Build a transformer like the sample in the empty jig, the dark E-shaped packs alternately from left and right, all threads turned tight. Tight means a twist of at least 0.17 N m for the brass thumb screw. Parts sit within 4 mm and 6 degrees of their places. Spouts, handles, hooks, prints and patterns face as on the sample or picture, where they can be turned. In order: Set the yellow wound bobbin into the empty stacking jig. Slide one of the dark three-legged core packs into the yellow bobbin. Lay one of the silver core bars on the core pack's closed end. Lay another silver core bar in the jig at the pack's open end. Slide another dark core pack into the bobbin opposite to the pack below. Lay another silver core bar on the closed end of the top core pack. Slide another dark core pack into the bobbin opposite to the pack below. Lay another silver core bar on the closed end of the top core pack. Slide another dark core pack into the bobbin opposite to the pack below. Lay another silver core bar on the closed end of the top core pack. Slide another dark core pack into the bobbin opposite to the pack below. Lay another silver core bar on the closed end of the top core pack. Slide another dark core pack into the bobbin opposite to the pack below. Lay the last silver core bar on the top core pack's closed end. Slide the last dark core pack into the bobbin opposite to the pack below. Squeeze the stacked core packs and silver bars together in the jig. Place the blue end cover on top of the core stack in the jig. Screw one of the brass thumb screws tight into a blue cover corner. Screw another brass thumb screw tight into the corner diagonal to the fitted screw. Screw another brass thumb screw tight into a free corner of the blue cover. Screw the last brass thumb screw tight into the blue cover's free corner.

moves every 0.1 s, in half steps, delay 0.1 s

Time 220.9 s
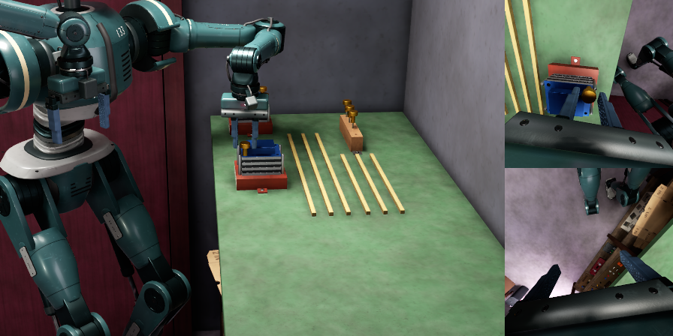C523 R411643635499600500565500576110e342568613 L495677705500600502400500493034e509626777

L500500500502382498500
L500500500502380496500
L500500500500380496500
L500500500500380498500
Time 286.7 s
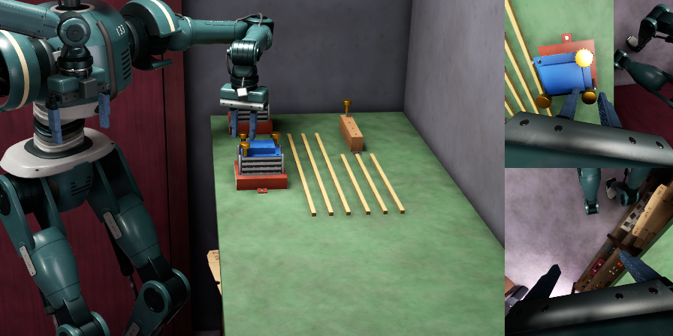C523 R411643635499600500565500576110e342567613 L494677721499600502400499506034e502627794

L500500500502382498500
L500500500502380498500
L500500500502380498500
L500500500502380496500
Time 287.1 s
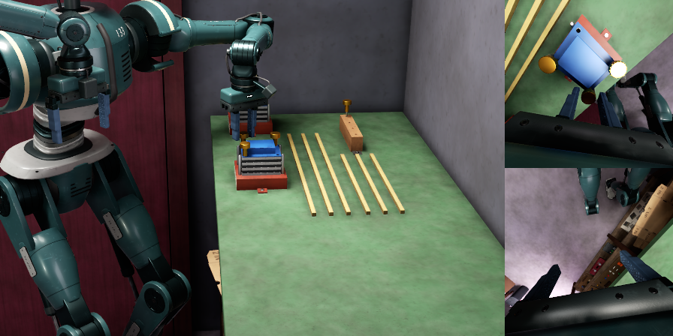C523 R411643635499600500565501576110e342568613 L493677721498600503423500436034e502626794

L500500500502382496500
L500502500502382498500
L500502500502380498500
L500500500502380498500
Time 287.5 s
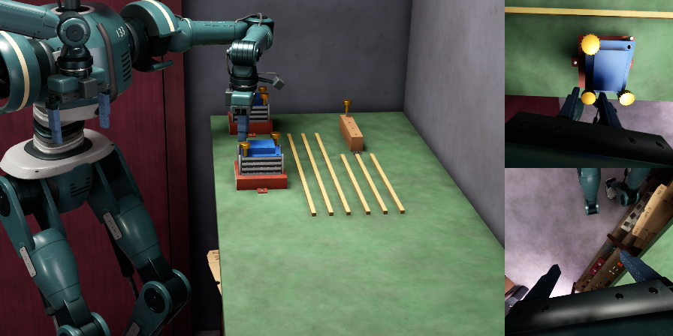C523 R411643635499600500565500576110e342568613 L494677721499600502499502400034e502627794

L500500500502380498500
L500500500502384498500
L500500500502396498500e500494500
L500500500502414498477
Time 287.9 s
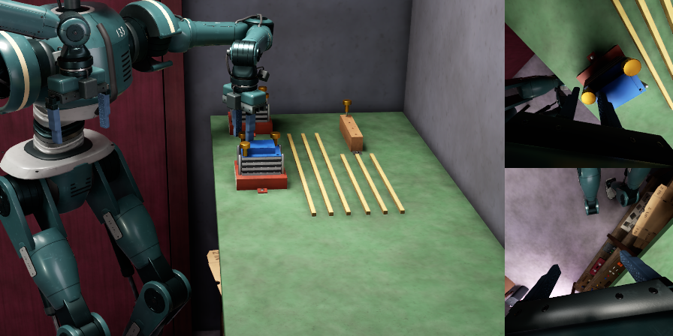C523 R411643635499600500565500576110e342568613 L494677721499600502574503433034e502628794

L500500500500448498500
hold
L500500500
hold
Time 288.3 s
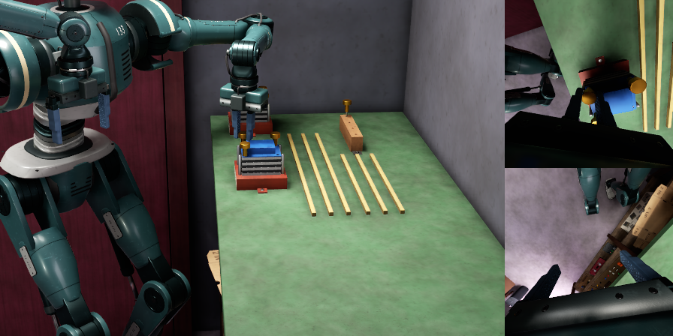C523 R411643635499600500565500576110e342568613 L493677721499600502591502460023e502627794

hold
L500500500500534500500
L500500500500570502500
L500500500498596502500
L500500500498610504500
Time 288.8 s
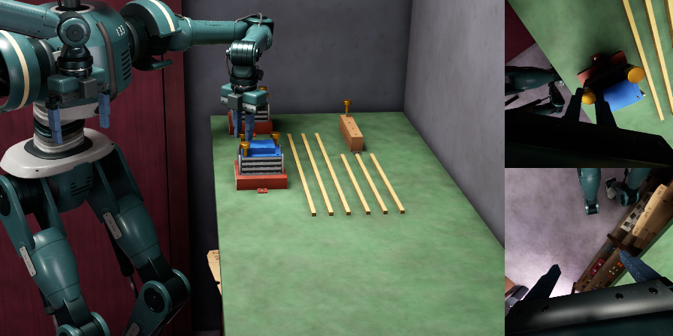C523 R411643635499600500565500576110e342568613 L493677721499600503574502432023e502627794

L500500500498618504500
L500500500498618504500
L500500500498618502500
L500500500498620502500
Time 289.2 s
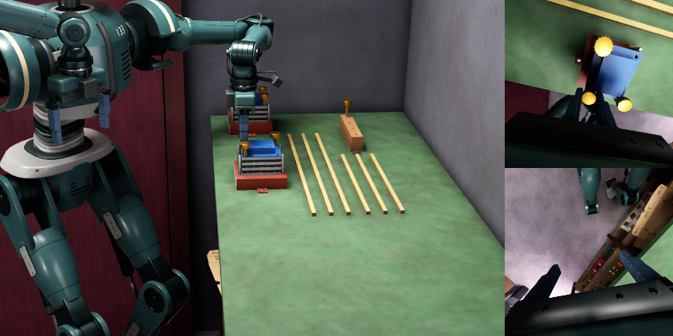C523 R411643635499600500565500576110e342568613 L493677721499600503498503400023e502627794

L500500500498620504500e500494504
L500500500498618504500
L500500500498618504500
L500498500496618504500
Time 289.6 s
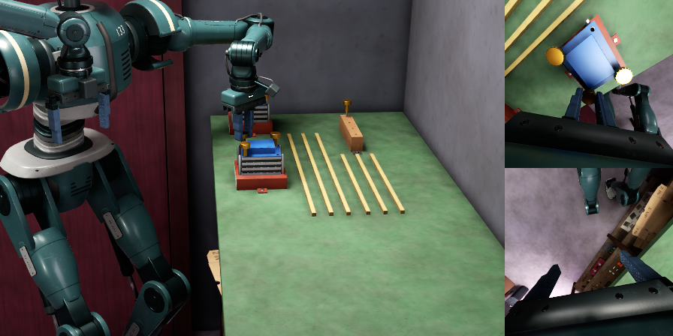C523 R411643635499600500565500576110e342568613 L493677721500600503423502436023e502627794

L500498500496620506500
L500498500498620506500
L500500500498618506500
L500500500500618506500e502490500
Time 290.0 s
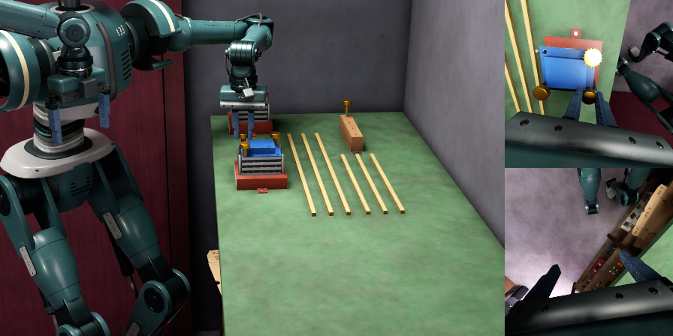C523 R411643635499600500565500576110e342568613 L494677721501600502402500518023e502627794

L500500500500620506500
L500498500500620506500
L500498500500620506500
L500498500500620504500
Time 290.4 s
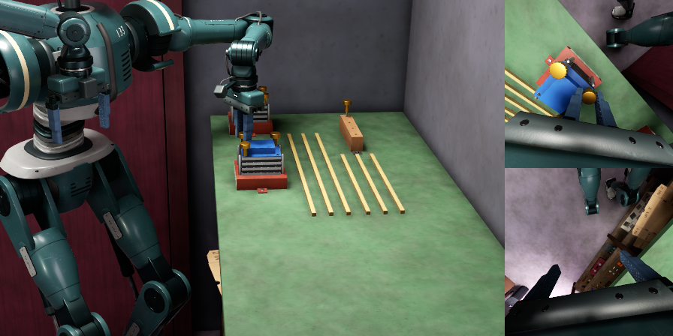C523 R411643635499600500565501576110e342568613 L494677721500600502449499586023e502626795

L500498500500620504500
L500498500500620504500
L500498500500620502500
L500498500498618502500
